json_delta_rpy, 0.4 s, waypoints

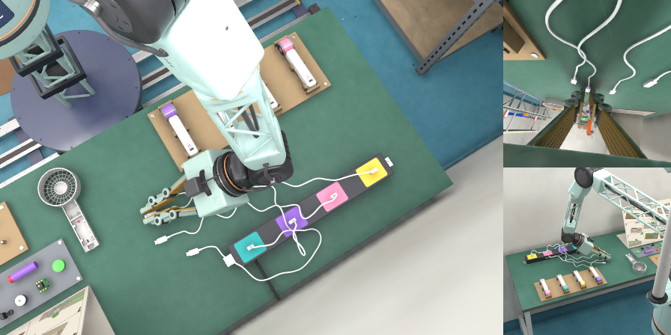R 678 105 29, -17 -77 -61, 98 -21 -1, 11. Base. Camera 870 241 1024, -17 11 -98, 52 86 1

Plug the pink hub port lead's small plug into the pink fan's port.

{"arm": {"position": {"x": 1.3, "y": 0.0, "z": -0.7}, "rotation": {"roll": 0.1, "pitch": -0.2, "yaw": 0.4}, "grip": 0.13}, "base": {"forward": 0.0, "left": -0.5, "turn_left": 0.0}}
